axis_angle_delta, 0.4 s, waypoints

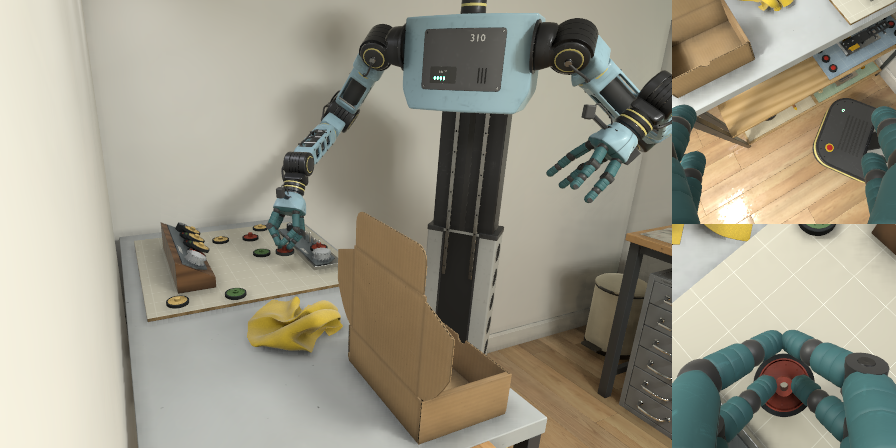R 367 -360 934, 52 10 -85, 19 -98 0, 0, tips 19 -7 130, 19 6 130, -19 13 132, -19 -13 132. L 315 288 1165, 28 -58 -76, -92 -40 -4, 112, tips 19 66 131, 19 -66 131, -19 -66 131, -19 66 131. Base. Camera 1338 325 1374, -84 -45 -31, -48 88 2

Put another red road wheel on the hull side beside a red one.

right position: -11.5 -1.4 2.1; rotation: 0.10 0.00 0.99 3.4; thumb: 0.0 0.2 -0.1; index: 0.0 -0.4 -0.2; middle: 0.0 -0.8 -0.3; ring: 0.0 0.7 -0.3
left position: 0.0 0.0 0.0; rotation: 0.80 -0.36 0.48 0.1
base: 0.0 0.0 0.0
